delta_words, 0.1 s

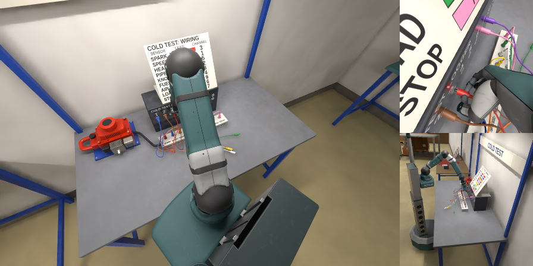R -162 728 662, -67 73 14, 73 60 33, 2, tips 18 34 106, 19 57 108, 7 45 62. Base. Head -46 54. Camera 849, 0 81 59, 100 0 0

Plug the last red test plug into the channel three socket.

R left 2 away 3 tipaway 0 close 2t501508497i501491495m500500500 B500500500 E500500
